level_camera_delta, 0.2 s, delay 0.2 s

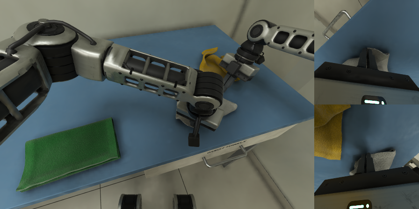R 253 396 388, -28 94 -19, 56 0 -83, 3. L 125 406 239, 14 97 22, -85 0 52, 4. Base. Head 0 52. Camera 1224, 0 79 62, 100 0 0

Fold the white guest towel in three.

R500488498500500500497 L500489501500500500501 B500500500
